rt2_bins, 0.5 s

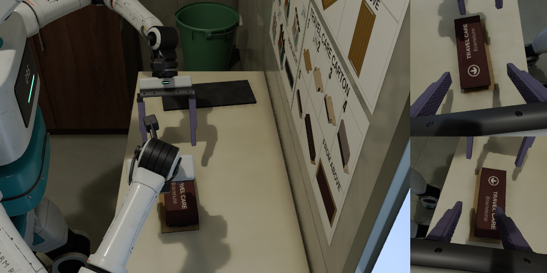R 396 -99 118, 4 58 -81, 100 -7 0, 64. L 429 43 104, -3 -54 -84, -100 7 0, 110. Base. Camera 356 -806 853, 14 75 -65, 98 -18 1

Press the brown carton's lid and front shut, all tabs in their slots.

0 126 92 141 128 128 128 127 117 160 149 128 128 128 35 128 128 128
